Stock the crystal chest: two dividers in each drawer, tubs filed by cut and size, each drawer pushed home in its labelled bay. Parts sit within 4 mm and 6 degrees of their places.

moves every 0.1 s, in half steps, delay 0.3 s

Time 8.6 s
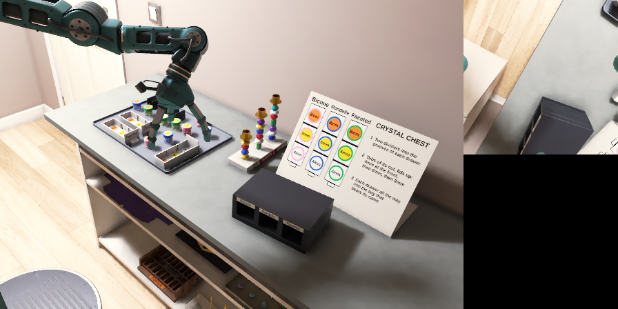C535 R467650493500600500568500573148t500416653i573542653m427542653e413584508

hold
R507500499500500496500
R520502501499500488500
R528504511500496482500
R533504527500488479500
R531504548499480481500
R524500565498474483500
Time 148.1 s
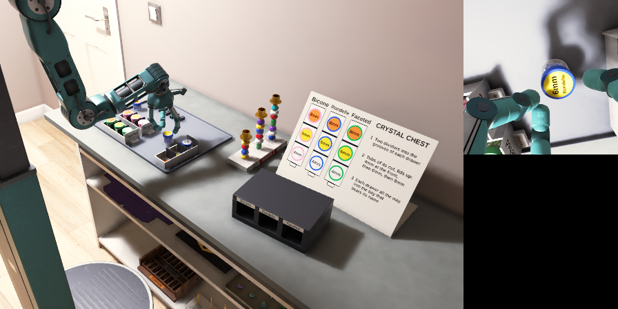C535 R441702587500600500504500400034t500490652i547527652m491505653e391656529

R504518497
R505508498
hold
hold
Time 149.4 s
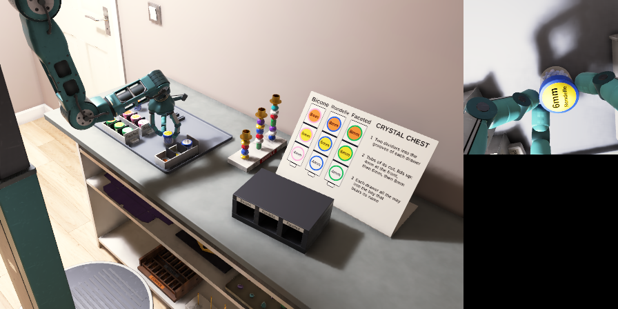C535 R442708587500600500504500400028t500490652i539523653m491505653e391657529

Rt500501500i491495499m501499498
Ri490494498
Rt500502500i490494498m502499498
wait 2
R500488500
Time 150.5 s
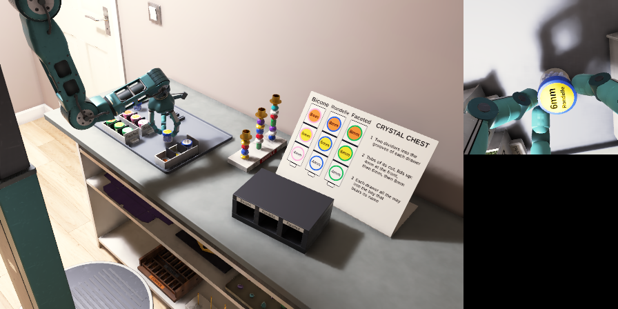C535 R442705587500600500504500400027t500489653i537521653m490506652e391657529

R547486400499534502500
R539492414500530500500
R525506445498518499500
R512518474498508499500
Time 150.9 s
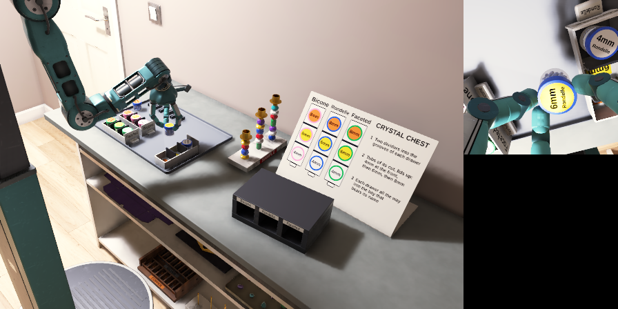C535 R447694577500600500492500400027t500489653i537521653m490506652e391657527

R504516493
hold
R500500500498500499500
hold
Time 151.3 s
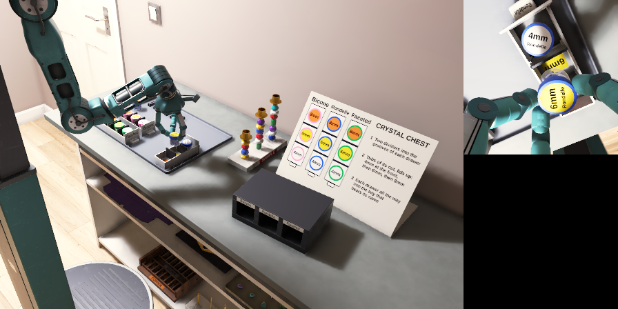C535 R453695564500600500478500403027t500489653i537521653m490506652e390657524

hold
R500508500
R500518500
R500528500501502503500
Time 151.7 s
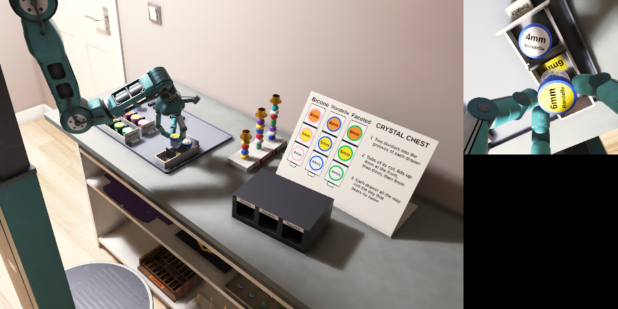C535 R453696564500600500477500403027t500489653i537521653m490506652e389657524

R503534499
R501536498500500500500
R500532500
R499522502
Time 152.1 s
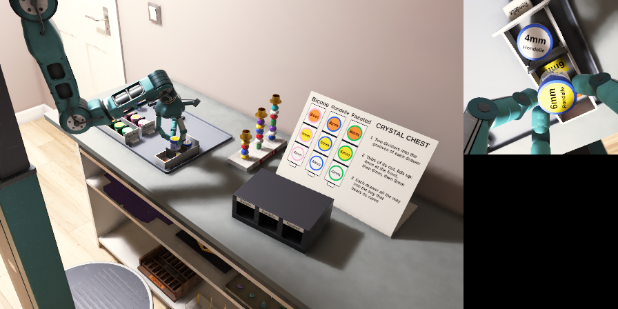C535 R453699564500600500477500403027t500489653i537521653m490506652e389657524

R499514502
hold
hold
hold
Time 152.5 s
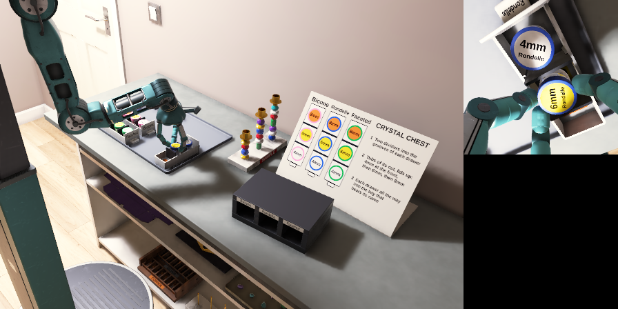C535 R453705564500600500477500403027t500489653i537521653m490506652e388657524

Rt500496500i513507500m502499501
Rt500495500i518510500m502499502
Rt500494500i519511500m504498502
Rt500499500i508504499m501499500
